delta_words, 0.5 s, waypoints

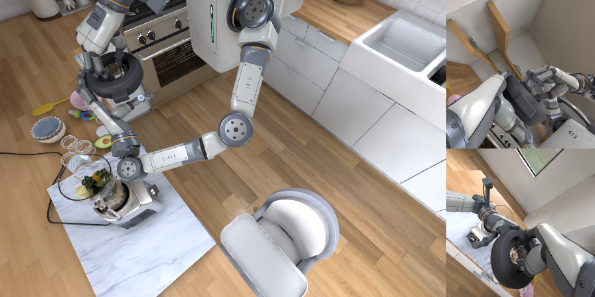R -255 366 433, -12 99 9, -64 0 -77, 26, tips 1 26 122, 24 63 124, 6 70 126, -10 43 56, -22 41 51. L -251 393 427, 28 -29 92, 95 25 -20, 96, tips 16 36 106, 21 -130 107, 4 -130 108, -12 -131 105, -31 -125 83. Camera 1825, 1 86 51, 100 -1 0

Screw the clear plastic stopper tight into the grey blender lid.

R right 6 tipnear 4 tipleft 4 close 15t507529491i497489496m499483493r500500500l500500500 L up 2 away 6 tipright 1t500499500i500500500m500500500r500500499l500499501
